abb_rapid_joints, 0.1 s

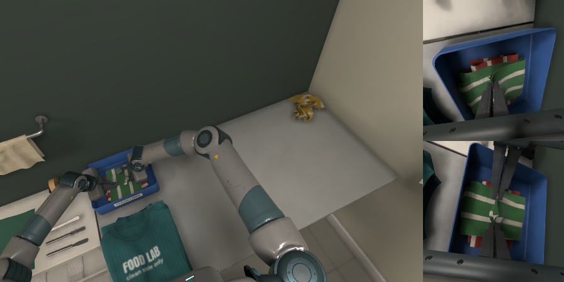R joints 91 4 -124 66 -83 34 -29, 768 77 69, 30 32 -90, 95 0 32, 3. L joints 66 34 -76 78 -106 60 -52, 768 167 68, 30 -33 -90, 95 -1 32, 4. Torso joints 785. Base. Camera 54 -48 1119, 56 -23 -79, -42 -91 -4
T_ROB_R: MoveAbsJ [90.6,3.6,-124.2,65.8,-82.7,33.6,-29.2], vmax, fine, tool0;
T_ROB_R: g_MoveTo 2.5;
T_ROB_L: MoveAbsJ [66.5,33.9,-76.4,77.5,-106.3,59.6,-52.4], vmax, fine, tool0;
T_ROB_L: g_MoveTo 4.1;
Set_torso [785.4];
Set_base [0.0,0.0,0.0];

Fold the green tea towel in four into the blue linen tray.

T_ROB_R: MoveAbsJ [91.4,4.3,-125.5,70.2,-84.2,33.0,-25.0], vmax, fine, tool0;
T_ROB_R: g_MoveTo 0.0;
T_ROB_L: MoveAbsJ [65.5,35.5,-76.8,81.2,-106.2,60.6,-50.1], vmax, fine, tool0;
T_ROB_L: g_MoveTo 0.0;
Set_base [0.0,-0.1,0.0];
